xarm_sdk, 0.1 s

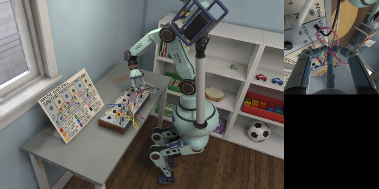R 304 27 879, -36 59 -72, -41 59 69, 12, tips 0 -19 148, 12 3 146, -11 2 146. Base. Camera 186 1343 1787, 6 -81 -58, -99 -12 7
arm.set_servo_cartesian([304.4, 26.9, 879.4, 136.0, 1.7, -146.7])
arm.set_gripper_position(73)
arm.move_thumb(0.0, -19.5, 147.7)
arm.move_index(11.6, 2.9, 146.4)
arm.move_middle(-10.7, 2.0, 145.9)
base.move(0.0, 0.0, 0.0)

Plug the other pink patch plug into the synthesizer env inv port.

arm.set_servo_cartesian([300.9, 29.8, 854.6, 135.5, 1.6, -146.9])
arm.set_gripper_position(0)
arm.move_thumb(0.0, -17.4, 147.1)
arm.move_index(-4.5, -1.5, 138.3)
arm.move_middle(5.0, -1.9, 137.8)
base.move(-0.1, 0.0, 0.0)
